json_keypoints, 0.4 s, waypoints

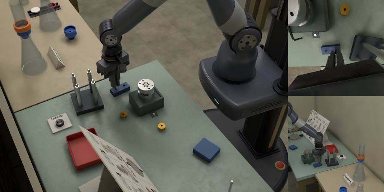R 501 -90 51, 0 1 -100, 92 39 1, 7. Base. Camera 741 886 1009, -24 -66 -72, -93 36 -2
{"arm": {"points": [501.2, -90.4, 171.1, 489.1, -94.7, 51.0, 513.8, -84.3, 51.1]}, "base": [0.0, 0.0, 0.000]}

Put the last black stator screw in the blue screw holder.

{"arm": {"points": [501.2, -90.4, 169.1, 492.2, -93.4, 49.0, 510.7, -85.7, 49.1]}, "base": [0.1, 0.6, -0.001]}
